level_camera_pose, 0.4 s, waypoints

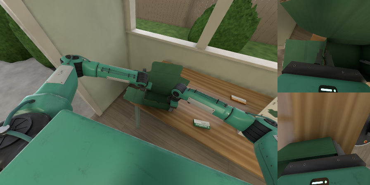R 252 658 363, 0 100 0, -25 0 -97, 60. L 53 581 489, 17 90 40, 94 -3 -34, 12. Base. Camera 683, 0 79 61, 100 0 0
R563664341500600500475500403060 L513645372517590540594497466012 B500500500

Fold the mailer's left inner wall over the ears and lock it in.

R564662337500600500506500400060 L496645372520598505595482473000
